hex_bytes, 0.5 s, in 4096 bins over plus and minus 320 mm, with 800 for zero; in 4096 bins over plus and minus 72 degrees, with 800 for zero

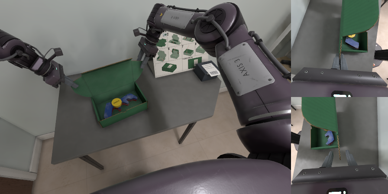R -26 453 569, -41 89 -20, -44 0 90, 40. L -332 455 415, 41 89 18, 44 -2 -90, 2. Base. Head -17 53. Camera 648, 0 80 60, 100 0 0

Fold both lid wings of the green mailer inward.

8027FC812800800800FF97FE7FF800800800800FFF800800800800800
